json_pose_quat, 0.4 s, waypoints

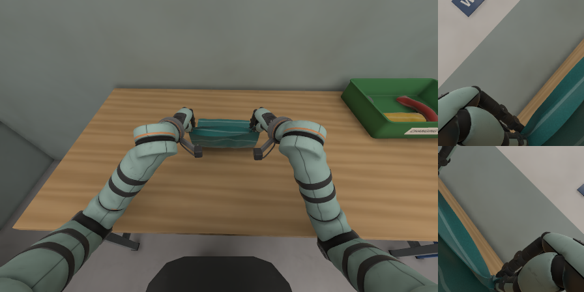R 519 -110 173, 43 12 -90, 86 24 45, 0, tips 14 34 105, 19 42 105, 2 39 106. L 521 87 172, 43 -7 -90, -89 14 -44, 0, tips 13 -31 106, 18 -44 106, 1 -43 105. Base. Head 0 43. Camera 152 0 541, 62 0 -78, 0 -100 0
{"right": {"position": [0.519, -0.110, 0.173], "rotation": [0.140, 0.589, 0.775, 0.181], "gripper": 0.000, "thumb": [0.014, 0.034, 0.105], "index": [0.019, 0.042, 0.105], "middle": [0.002, 0.039, 0.106]}, "left": {"position": [0.521, 0.087, 0.172], "rotation": [0.146, -0.635, 0.740, -0.170], "gripper": 0.000, "thumb": [0.013, -0.031, 0.106], "index": [0.018, -0.044, 0.106], "middle": [0.001, -0.043, 0.105]}, "base": [0.000, 0.000, 0.000], "head": [-0.001, 0.752]}

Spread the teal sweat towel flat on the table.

{"right": {"position": [0.479, -0.110, 0.129], "rotation": [0.113, 0.595, 0.783, 0.143], "thumb": [0.016, 0.061, 0.092], "index": [0.015, 0.025, 0.097], "middle": [0.005, 0.029, 0.100]}, "left": {"position": [0.482, 0.088, 0.128], "rotation": [0.119, -0.640, 0.747, -0.134], "thumb": [0.016, -0.062, 0.092], "index": [0.016, -0.025, 0.097], "middle": [0.004, -0.035, 0.101]}}
